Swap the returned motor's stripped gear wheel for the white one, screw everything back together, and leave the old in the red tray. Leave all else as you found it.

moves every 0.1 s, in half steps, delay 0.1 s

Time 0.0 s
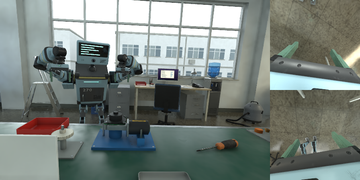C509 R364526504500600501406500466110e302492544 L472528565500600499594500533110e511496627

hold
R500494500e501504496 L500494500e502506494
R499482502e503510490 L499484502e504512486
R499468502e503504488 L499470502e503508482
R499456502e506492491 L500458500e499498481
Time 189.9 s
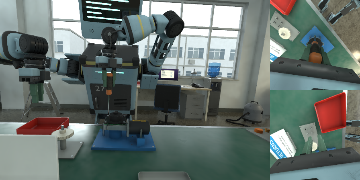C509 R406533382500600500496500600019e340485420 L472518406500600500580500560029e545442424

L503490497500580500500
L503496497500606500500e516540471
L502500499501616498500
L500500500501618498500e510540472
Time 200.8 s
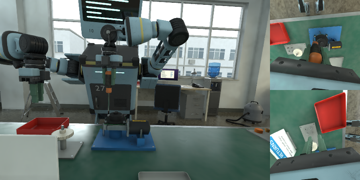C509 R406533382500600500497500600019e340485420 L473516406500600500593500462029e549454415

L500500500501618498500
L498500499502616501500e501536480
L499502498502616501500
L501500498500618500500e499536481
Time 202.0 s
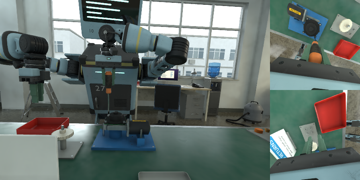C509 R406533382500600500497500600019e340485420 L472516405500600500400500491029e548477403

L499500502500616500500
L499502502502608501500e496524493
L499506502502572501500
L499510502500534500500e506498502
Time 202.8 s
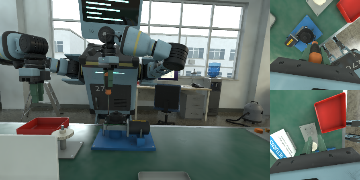C509 R406533382500600500497500600019e340485420 L472518405500600500440500580029e546482401

L500502500500490500500e507488504
L500500500500450500500e509460513
L501500498498410499500
L501500498498394499500e509466513
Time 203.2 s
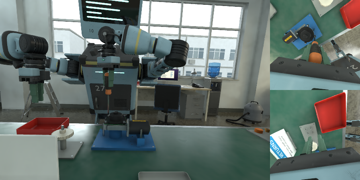C509 R406533382500600500497500600019e340485420 L472518405500600500422500562029e547479403

L501500496498392499500
L501500496498392499500e507466514
L502500499498392499500
L502500499496394499500
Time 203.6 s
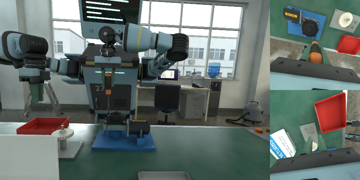C509 R406533382500600500497500600019e340485420 L472518405500600501403500476029e549470406

L502500499496396499500
L502500499498394499500
L502500499498392499500
L502500499499392498500e498470514
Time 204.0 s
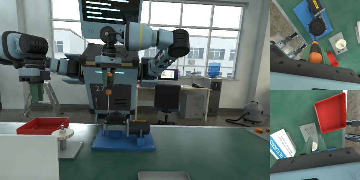C509 R406533382500600500497500600019e340485420 L473518405499600501441500419029e550467408

L501500498499392498500
L502500499499392498500e497462520
L502500501496392499500
L502500501496392499500e496460524
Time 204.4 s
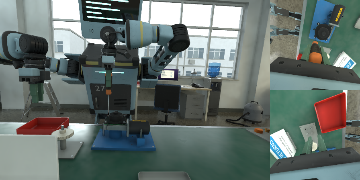C509 R406533382500600500497500600019e340485420 L473518405499600500528501404029e550458412

L502500501499392498500
L500500500499392498500e489462524
L500500500498392499500
L500500500498392499500e488460528
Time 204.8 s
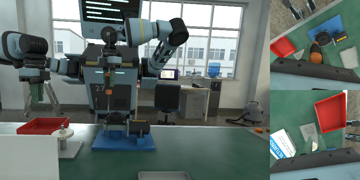C509 R406533382500600500497500600019e340485420 L473518406500600500589501455029e548451417

L500498500498400499500
L500494500e496488507
L500488500500498500500e505514489
L500490500500514500500e507516489
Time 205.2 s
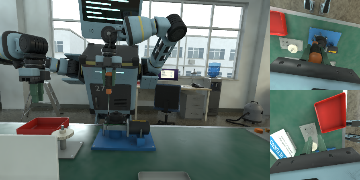C509 R406533382500600500497500600019e340484420 L473517406500600500600500494029e548448419

hold
L500500500
hold
L500494500
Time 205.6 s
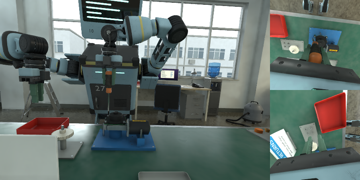C509 R406533382500600500497500600019e340485420 L473517406500600500600500491029e548449419

L499462502e506512491
L504430501500502500500e512524485
L525422498502506501500e527534484
R506500502 L553434494502512499500e546526500
